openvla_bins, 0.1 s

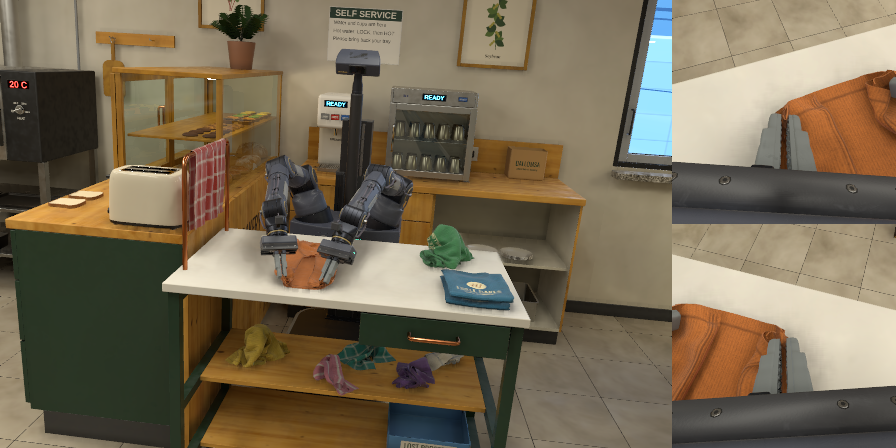R -166 153 1816, 14 89 -42, -96 2 -28, 5. L -34 168 1806, -39 85 -36, -86 -19 47, 5. Base. Camera 1452, 6 -96 -27

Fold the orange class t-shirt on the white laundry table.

129 121 130 128 128 128 0 129 121 130 128 128 128 16 128 128 128
